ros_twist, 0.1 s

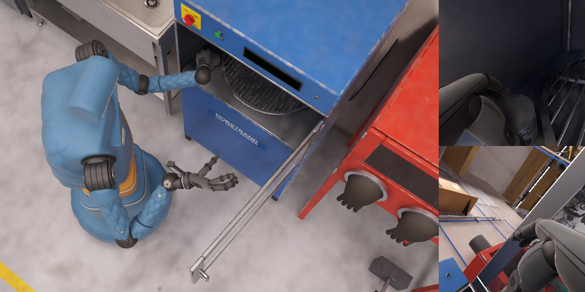R 512 -275 1145, 88 43 17, 34 -85 39, 96, tips 17 -13 122, 29 106 124, 6 107 125, -18 107 121. L 567 350 853, 39 27 -88, 24 -95 -19, 66, tips 15 -5 125, 27 -88 126, 6 -86 124, -16 -86 121. Camera 348 -823 2779, 9 36 -93, 99 -15 4

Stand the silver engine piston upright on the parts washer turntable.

right_twist: {linear: {x: 0.000, y: 0.000, z: 0.000}, angular: {x: 0.00, y: 0.00, z: 0.00}}
right_gripper: {position: 0.096}
right_thumb: {thumb_x: 0.000, thumb_y: 0.000, thumb_z: 0.000}
right_index: {index_x: 0.000, index_y: 0.000, index_z: 0.000}
right_middle: {middle_x: 0.000, middle_y: 0.000, middle_z: 0.000}
right_ring: {ring_x: 0.000, ring_y: 0.000, ring_z: 0.000}
left_twist: {linear: {x: 0.106, y: -0.041, z: 0.165}, angular: {x: -0.08, y: 0.04, z: -0.27}}
left_gripper: {position: 0.051}
left_thumb: {thumb_x: 0.000, thumb_y: 0.000, thumb_z: 0.000}
left_index: {index_x: 0.000, index_y: 0.000, index_z: 0.000}
left_middle: {middle_x: 0.000, middle_y: 0.000, middle_z: 0.000}
left_ring: {ring_x: 0.000, ring_y: 0.000, ring_z: 0.000}
